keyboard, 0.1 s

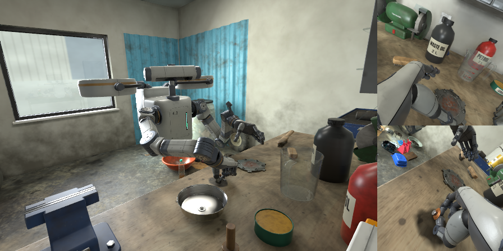R 119 396 674, 10 99 11, 67 -15 73, 0, tips 18 37 106, 19 52 107, 6 45 63, -10 42 56, -22 42 51. L 268 293 858, -19 50 -85, -96 8 26, 96, tips 15 12 123, 21 -106 124, 4 -106 125, -13 -107 122, -28 -104 102. Camera 393, -1 24 97, 100 4 0

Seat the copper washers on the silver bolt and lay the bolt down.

R> thumb 0 -2 0 index 0 2 1
